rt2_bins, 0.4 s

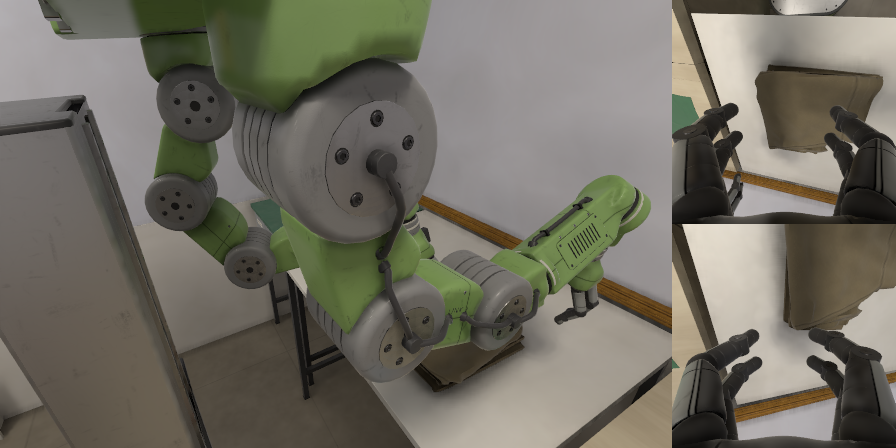R 609 -140 198, 10 24 -97, 1 97 24, 55, tips 18 -35 147, 18 36 146, -18 35 147, -18 -35 147. L 407 16 214, 18 -20 -96, 5 98 -19, 103, tips 18 59 147, 18 -59 147, -18 -59 147, -18 59 147. Base. Camera -40 -415 684, 44 78 -44, 85 -52 -6

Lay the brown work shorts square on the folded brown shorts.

0 128 128 128 128 128 128 144 128 128 128 128 128 128 128 128 128 128 128 128 118 164 129 137 124 126 0 128 138 127 128 121 127 128 121 127 128 135 127 128 128 128
